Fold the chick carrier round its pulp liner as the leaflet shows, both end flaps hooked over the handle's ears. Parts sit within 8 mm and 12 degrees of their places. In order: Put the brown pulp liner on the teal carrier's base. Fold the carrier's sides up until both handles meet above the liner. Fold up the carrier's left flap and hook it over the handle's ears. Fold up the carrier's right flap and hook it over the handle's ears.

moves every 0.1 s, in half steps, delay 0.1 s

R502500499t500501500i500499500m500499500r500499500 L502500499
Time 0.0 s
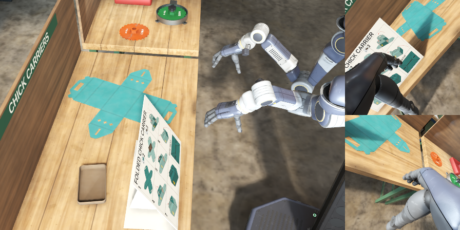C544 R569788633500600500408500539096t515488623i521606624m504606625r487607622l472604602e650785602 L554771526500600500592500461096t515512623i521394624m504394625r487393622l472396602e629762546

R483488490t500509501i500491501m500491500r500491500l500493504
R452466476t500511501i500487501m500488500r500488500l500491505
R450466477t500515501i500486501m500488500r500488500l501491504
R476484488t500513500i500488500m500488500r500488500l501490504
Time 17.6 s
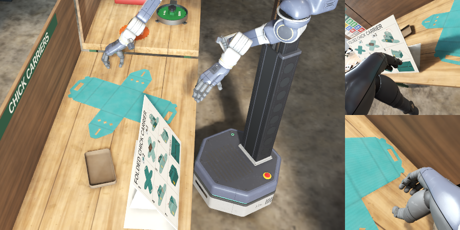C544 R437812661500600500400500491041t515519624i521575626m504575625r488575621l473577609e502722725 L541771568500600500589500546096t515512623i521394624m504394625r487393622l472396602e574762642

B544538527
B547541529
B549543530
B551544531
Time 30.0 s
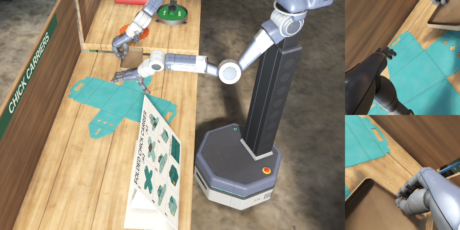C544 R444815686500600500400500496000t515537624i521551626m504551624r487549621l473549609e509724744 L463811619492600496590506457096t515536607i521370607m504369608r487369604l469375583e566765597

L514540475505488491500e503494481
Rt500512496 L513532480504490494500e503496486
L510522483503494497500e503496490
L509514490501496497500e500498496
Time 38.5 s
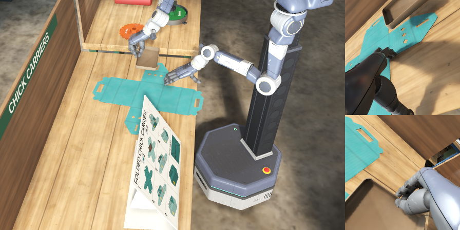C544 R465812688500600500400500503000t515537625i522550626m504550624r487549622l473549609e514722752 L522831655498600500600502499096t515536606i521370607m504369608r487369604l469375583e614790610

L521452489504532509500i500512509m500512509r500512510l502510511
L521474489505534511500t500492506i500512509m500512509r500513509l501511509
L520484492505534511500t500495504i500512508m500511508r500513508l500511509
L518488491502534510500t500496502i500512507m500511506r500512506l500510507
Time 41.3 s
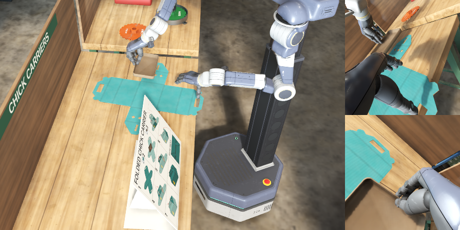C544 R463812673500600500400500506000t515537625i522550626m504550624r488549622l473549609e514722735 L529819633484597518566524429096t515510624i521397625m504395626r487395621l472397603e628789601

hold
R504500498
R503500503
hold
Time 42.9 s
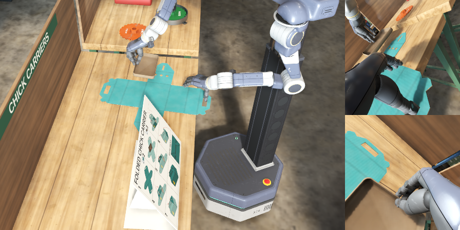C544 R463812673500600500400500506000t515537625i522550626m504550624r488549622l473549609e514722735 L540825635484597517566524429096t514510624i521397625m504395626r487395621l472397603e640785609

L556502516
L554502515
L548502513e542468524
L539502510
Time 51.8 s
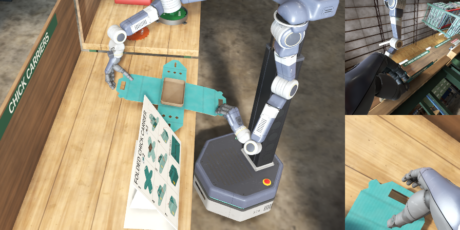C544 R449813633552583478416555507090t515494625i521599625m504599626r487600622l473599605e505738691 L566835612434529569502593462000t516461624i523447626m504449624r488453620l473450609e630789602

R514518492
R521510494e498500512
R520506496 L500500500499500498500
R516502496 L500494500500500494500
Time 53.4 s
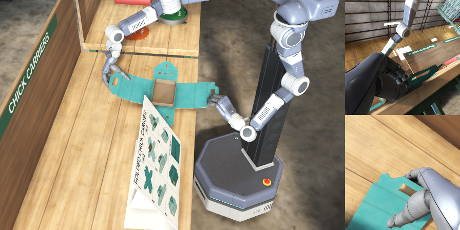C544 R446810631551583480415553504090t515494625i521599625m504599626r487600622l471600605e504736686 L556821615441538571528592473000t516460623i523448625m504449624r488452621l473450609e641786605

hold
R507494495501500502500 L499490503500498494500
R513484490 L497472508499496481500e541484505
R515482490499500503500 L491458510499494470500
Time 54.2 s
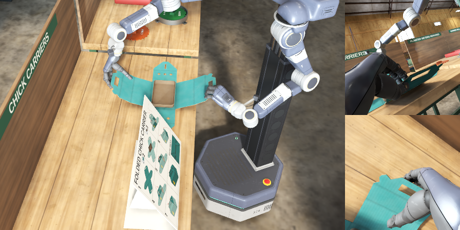C544 R448807629550584480414552504090t515494625i521599625m504599626r487600622l473599605e504735689 L552809617452554569555580476000t515460623i521448625m504449624r488452621l473450609e651781607

Rl499501500 L472460501507496465500i499518491r500503499
L470466501505496465500
L470472501505496465500
R503500501501500502500 L470476501505494465500i500517492r501504498
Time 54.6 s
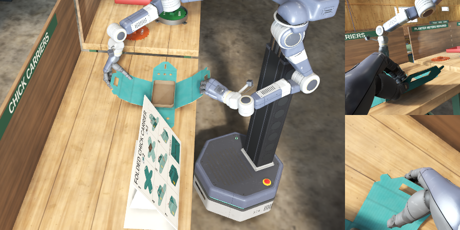C544 R448807629550584480414552504090t515494625i521599625m504599626r487600622l472600605e504735689 L545801617466562570575563480000t515460623i520448625m504449624r487452621l473450609e651781604

L468478502503494464500
R504498500499502503500 L464478502503494464500
R504498498500502504500 L460480503503494464500i502514494
R504500500 L453480502501490465500
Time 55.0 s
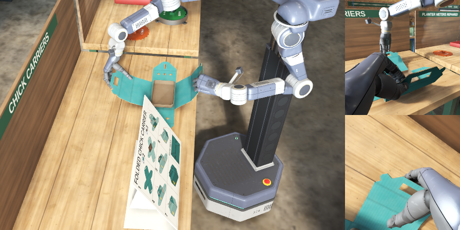C544 R448807629548585480413550504090t515494625i521599625m504599626r487600622l472601604e504735691 L538796617481568571590541485000t515460623i517448625m504449624r488452621l473450609e643785601

R504500500502500504500l500498501 L447478502502488467500
R504498500500500504500 L441478503501490471500
R506496500498500505500l501497501 L437482504499490477500t502477489i502516493
R515484500501500513500e496484534 L450486503498492484500
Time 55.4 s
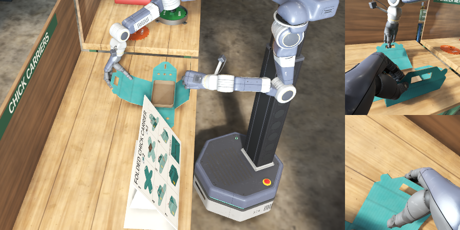C544 R448807629545587480412547504090t515494625i521599625m504599626r487600622l472600604e504735693 L526791618492571570598519492000t515459623i517447625m504449624r488452621l473450609e626790599

R530464501501500523500e494470559 L477494501
R548452500501500530500l500499500
R558452500501500534500l499500500
R563456496499500535500l499501500 L501500502t501478490i503518492
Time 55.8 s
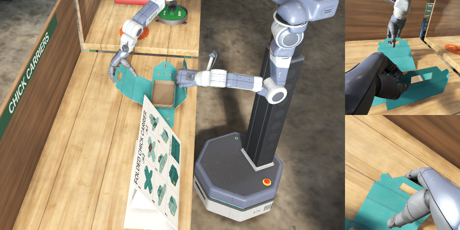C544 R455799629528594482405530505090t515494625i521599625m504599626r487600622l473599605e503729704 L521790618494572569599514494000t515458623i516447625m504448624r488453621l473450609e617791598

R565466495500500532500l499502499 L494500500500498500500
R566478497502500532500l500499500 L490500502
R566488497501500530500l501497501e500488504 L490498502501498502500t499478490i499520490r501503499
R564496498501500528500l501493503e498494496 L491498504
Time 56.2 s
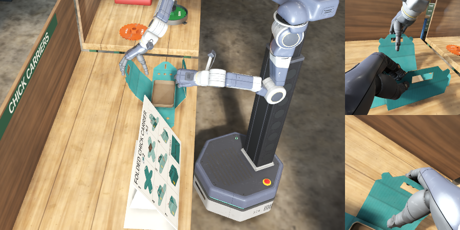C544 R467792628503599483400504505091t515494625i521600625m504599626r487600622l472601604e504724712 L519789618493572569599514495000t517459623i522447626m504449624r488453621l473450609e616791598

R561500497500500526500l501493503e498508486 L490498502499498503500
R550502497499500520500l500496502e498508484 L492500501
R527504498499502509500l500496502e498506490 L498502501500498500500
R510504498l500495502
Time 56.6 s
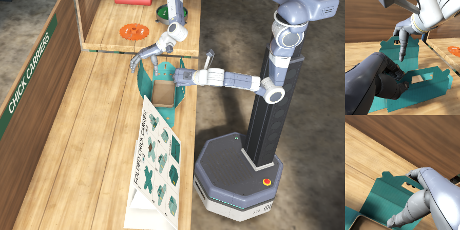C544 R477791628485597483401486505090t515494625i521599625m504599626r487600622l473596606e503724710 L517789618492572569599515496000t516458623i519447625m504449624r488453621l473450609e614791598

Rl501493503
Rl501494502
hold
hold
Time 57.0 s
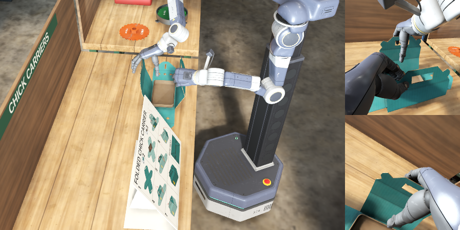C544 R478792628485598484401486505091t515494625i521599625m504599626r487600622l474590608e503724709 L517789618492572569599514497000t516458623i519447625m504449624r488453621l473450609e614791598

R505500511498500486500 L496500502t498479490
R508498520496500469500l500501500 L490500502
R511494526495500465500 L487500501501498502500
R513490527495500465500 L486500502501496502500
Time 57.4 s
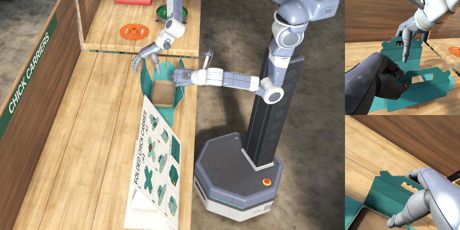C544 R479791630500598482400501505091t515494625i521599625m504599626r487600622l474589609e504723714 L516789618492572569599514497000t516458623i519447625m504449624r488452621l473450609e613791598

R515488526495500465500l500501499e511486539 L484500502499496503500
R514486524497500467500l500502499 L481502501499496503500
R514484524499500466500 L481502501501494502500t497479490
R517482526498500464500l499502499 L478504500502492504500
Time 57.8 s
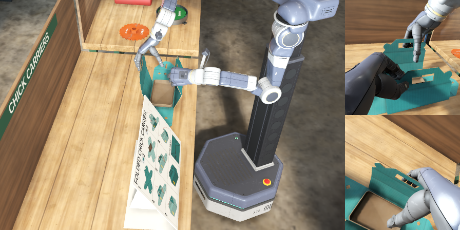C544 R483788636525594478404527505090t515494625i521599625m504599626r487600622l474591608e507721722 L511788619489572568599516499000t516458623i519447625m504449624r488452621l473450609e611791598

R520480528499500466500 L472506501500490504500
R527478528500500468500l499500500 L468508502500490504500
R533482523498500475500l499502500e510496520 L466510501500490504500
R536488515500500483500l499505499e509494518 L468512502500490504500e493498503
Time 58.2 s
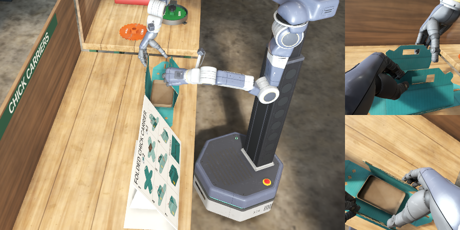C544 R489784642548585477414550505091t515494625i521599625m504600626r487600622l473593607e509721728 L505789619483571568598518506000t516458623i519446625m504449624r488452621l473450609e609791598

R525496509l499505498 L483510500
R510500503 L496508500501496502500
Rl500502499 L500504500t496480491i500521490m500502499r500504498l501502499
R502500499
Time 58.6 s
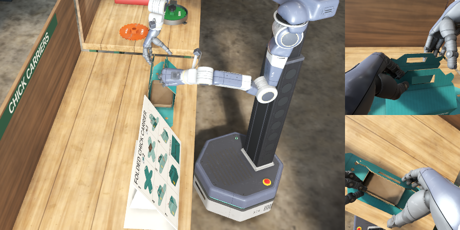C544 R493782643552582477416554504091t515494625i521599625m504600626r487600622l473596607e510721730 L501790619480571567598519509000t516458623i519446625m504448624r488452622l473450609e607790598

Rm500499499
hold
R503502501499500503500t500501500i500498500r500498500l500499500
R504504500499500513500t500505501i500496501m500499501r500494500l500496502 L505504502
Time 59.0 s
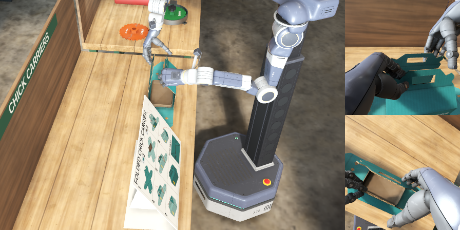C544 R493782643552582477416554504091t515494625i521599625m504599625r487600622l472599605e510721730 L501790619479571567598519509000t516459623i521446626m504448624r487452621l473450609e607790598

R509508501500500522500t500507501i500495501m500498501 L507504501
R511510500501502528500t499500499i500501500m500499500r500501500l499503499 L507504501t495480490r502505498
R511512500499502530500t499498499 L509504501
R509512501499500529500 L509504501
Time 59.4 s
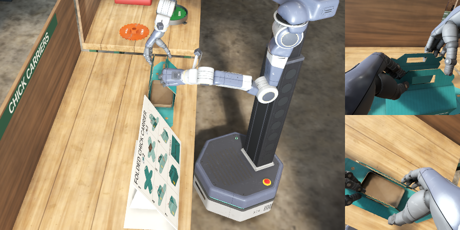C544 R494784643537590477408539505084t515498625i521596626m504598625r487597622l472597606e511720731 L501790619479571567598520509000t516459623i521446626m504448624r488452622l473450609e608790598

R510514503499498529500i500501500e502498504 L509506501
R510514503499498530500m500500501 L512506502
R511514500498498531500 L513504501t494480491r500505497
R513516499498496531500 L513504501
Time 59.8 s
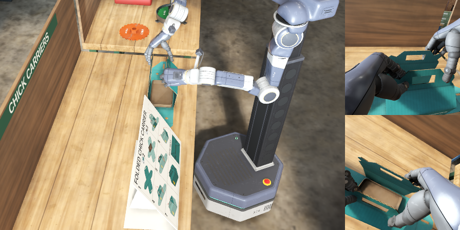C544 R495787643515596477401517504088t515496624i521598625m504599625r487599622l472598606e511720732 L503790619479571567598520510000t516459623i521447625m504448624r488452622l473450609e609791598

R511514500499496529500m500499500e497516493 L513504501
R506508500499498518500e497506493
Re499502498
hold
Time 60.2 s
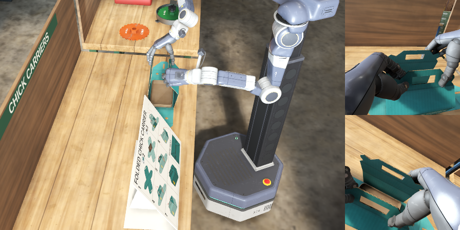C544 R496790643499597476400500501088t515496624i521599625m504599625r487599622l472598606e511723731 L505789619479571567598520510000t516459623i521447625m504448624r487452621l473450609e611791598

hold
Lt495485494i498516493m500501500r501504498
Lt498495498i499505498r500501499l500501500
Lt500501500i501499500m500499500r500499500l500499500
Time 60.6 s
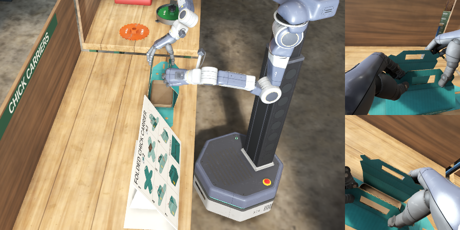C544 R495790643500597476400500501088t515496624i521599625m504598625r487599622l472598606e511723731 L505789619479571568598520509000t515459623i518446625m504448625r487453621l472450609e611790598

Lt501502500i503498500m500498500r500498500l500498500
Lt500504500i501498500m500496500r500496500l501497500
Lt499504500i501498499m500495500r500495500l500495500
Lt498513501i500488499m500487500r500485500l499484501
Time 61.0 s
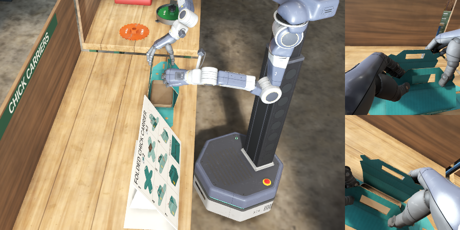C544 R495790643500597476400500501088t515495624i521599625m504598625r487599622l472598606e511723731 L505790619479571567598520510004t517462623i521442626m504446625r487450621l473448609e611790598

Lt498515501i500487499l499486500
Lt498511501i500491500m500491501r501490500l500490500
Lt500502501i500498501r501493500l501493499
Rt501501500 Li500502500
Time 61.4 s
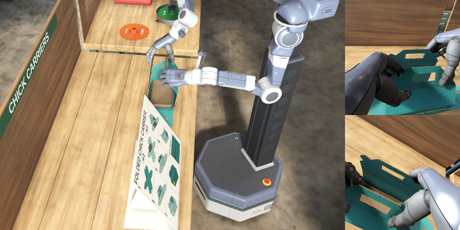C544 R495790643500597476400500501089t515495624i521599625m504598625r487599622l472598606e511723731 L505790619479571567598520510029t515476624i521431625m504434625r487436621l472434609e612790598

L502498499i500502500l500497500
L502494495t500499500
Rt500501501 L501480476
L497462460
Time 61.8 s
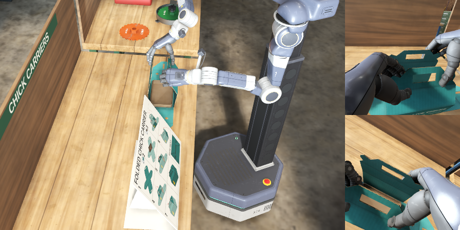C544 R495790643500597476400500501088t515495624i521599625m504598625r487599622l472598606e511723731 L505789618479571567598520510026t515474625i521433625m504433626r488432621l472430609e611790598

L476450462497504499500
L452448476495510498500
Rr500497500l500499501 L429466494498512496500
Rt500507501i500496501m500498500r500494500l500496502 L417490508501510493500
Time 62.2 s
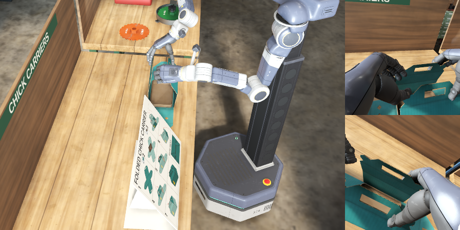C544 R495790643500597476400500501089t515495625i521599625m504599625r487599622l472598606e511723731 L497779611483572567598519505026t515474625i521433625m504433626r488432621l472430609e597788597

Rt500513502i500493501m500496500 L433510521500506496500
Rt500515502i499492501m500496500 L459524527500502500500
Rt500510501i500496501 L486536534500500500500
Rt500502500i500498500r500498500l500499500 L501540534
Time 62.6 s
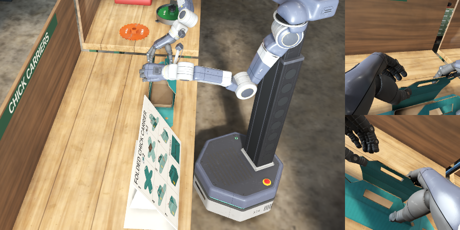C544 R495790643500597476400500501072t515506627i521592626m504595625r487593621l472594607e511723731 L484782616488572568599516501026t515474625i521433625m504433626r488432621l472430609e584784597

Rt500495499i500501500 L505528524
Rt500493499m500501500l500499500
Ri500502499r500499500
Rt500497499 L502500499
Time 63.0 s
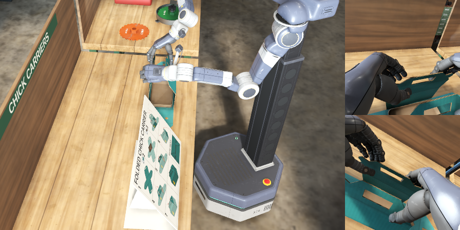C544 R495790643500597476400500501077t515502626i521593626m504595625r487592621l472593607e511723731 L485786620488572568599515501026t515474625i521433625m504433626r488432621l472430609e587785598

Rt500498499i500502499
hold
Rl500499501
Ri500499500m500499500
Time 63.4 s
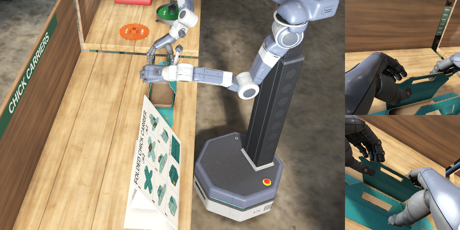C544 R495790643500597476400500501081t515499625i521595625m504595625r487592621l472593608e511723731 L485786620488572568599515501026t515474625i521433625m504433626r488432621l472430609e587785598

Rl500498501 L504500500t500494500i500505500m500506500r500504500l500505500
L508502499
L511502500i500505500m500506500r500504500l500505500
L508500499t500495500i500505500m500506500r500504500l500505500
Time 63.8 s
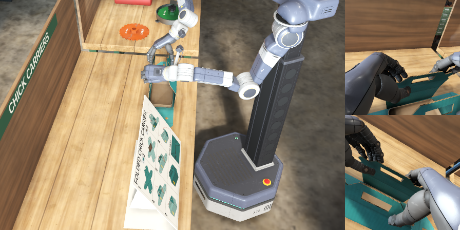C544 R495790643500597476400500501080t515499625i521594625m504594625r487592621l473591609e511723731 L485787620488572568599516501017t515469625i521437625m504438626r488435621l472434609e587785598

L506500500t500495500i500505500m500506500r500504500l500505500
L506502500t500495500i500505500m500506500r500504500l501505500
Lt500495500i500505500m500506500r500504500l501506500
Lt500495500i500505500m500501499r500504500l500505500
